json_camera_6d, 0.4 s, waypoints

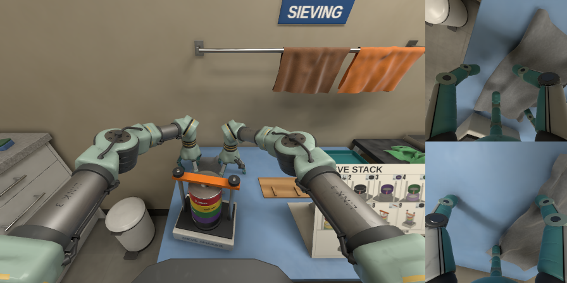R 76 150 764, -1 81 59, -100 -2 2, 142, tips 0 -80 146, 70 41 146, -70 40 146. L -102 133 753, -2 81 59, 55 -49 68, 66, tips 0 41 147, 35 -20 147, -35 -20 147. Base. Head 0 36. Camera 1385, 0 -81 -59
{"right": {"position": [0.076, 0.150, 0.764], "rotation": [-0.031, 0.590, -0.807, -0.999, -0.024, 0.021], "gripper": 0.142, "thumb": [0.000, -0.080, 0.146], "index": [0.070, 0.041, 0.146], "middle": [-0.070, 0.040, 0.146]}, "left": {"position": [-0.102, 0.133, 0.753], "rotation": [-0.834, -0.338, 0.436, 0.552, -0.486, 0.678], "gripper": 0.066, "thumb": [0.000, 0.041, 0.147], "index": [0.035, -0.020, 0.147], "middle": [-0.035, -0.020, 0.147]}, "base": [0.000, 0.000, 0.000], "head": [0.001, 0.627]}

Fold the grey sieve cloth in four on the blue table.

{"right": {"position": [0.076, 0.153, 0.765], "rotation": [-0.031, 0.590, -0.807, -1.000, -0.018, 0.025], "gripper": 0.130, "thumb": [0.000, -0.080, 0.147], "index": [0.067, 0.039, 0.147], "middle": [-0.067, 0.039, 0.147]}, "left": {"position": [-0.100, 0.131, 0.754], "rotation": [-0.825, -0.355, 0.440, 0.564, -0.473, 0.677], "gripper": 0.082, "thumb": [0.000, 0.051, 0.147], "index": [0.044, -0.025, 0.147], "middle": [-0.044, -0.025, 0.147]}, "base": [0.000, 0.000, 0.000], "head": [0.001, 0.625]}
